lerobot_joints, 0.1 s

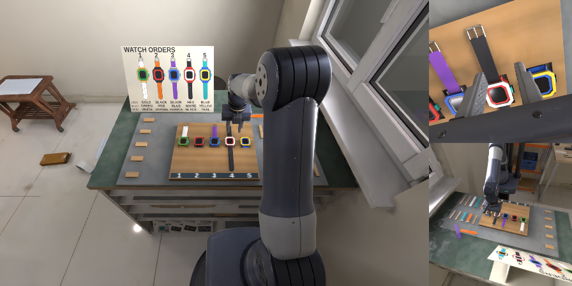R joints -8 43 77 1 60 8, 558 72 925, 0 1 -100, 0 -100 -1, 38. Torso joints 503. Base. Head 0 52. Camera 16 154 1522, 62 0 -79, 0 -100 0
{"j1.pos": -7.9, "j2.pos": 43.2, "j3.pos": 77.1, "j4.pos": 0.7, "j5.pos": 59.5, "j6.pos": 7.6, "grip.pos": 34, "t1.pos": 503.3, "forward.pos": 0.0, "left.pos": 0.0, "turn_left.pos": 0.0, "pan.pos": 0.1, "tilt.pos": 51.9}

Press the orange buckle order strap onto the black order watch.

{"j1.pos": -1.0, "j2.pos": 43.0, "j3.pos": 77.0, "j4.pos": 0.7, "j5.pos": 60.1, "j6.pos": 0.9, "grip.pos": 34, "t1.pos": 503.2, "forward.pos": 0.0, "left.pos": 0.0, "turn_left.pos": 0.0, "pan.pos": 0.0, "tilt.pos": 51.9}
